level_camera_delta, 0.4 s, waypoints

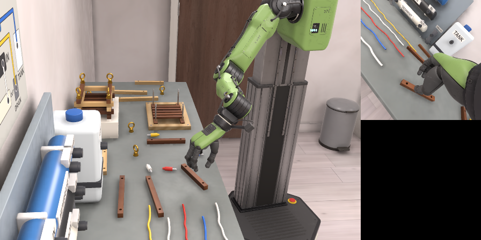R 99 712 1154, -9 100 1, -89 -7 -45, 32, tips 15 24 124, 24 70 125, 6 70 125, -10 40 66. Base. Camera 784, 2 43 90, 100 -5 0

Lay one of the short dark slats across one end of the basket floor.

R493500512501500500499t500500500i500500500m500499500r500500501 B501500499
